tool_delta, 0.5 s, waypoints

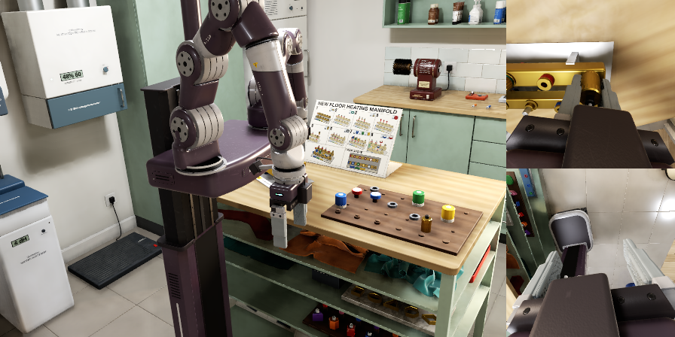R 53 490 856, 0 100 0, -48 0 -88, 94. L 156 634 1737, 0 100 1, 29 0 -96, 29. Base. Camera 759, -2 37 93, 100 6 0

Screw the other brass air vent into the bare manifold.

R500500500 L500500499500500502513 B500500500
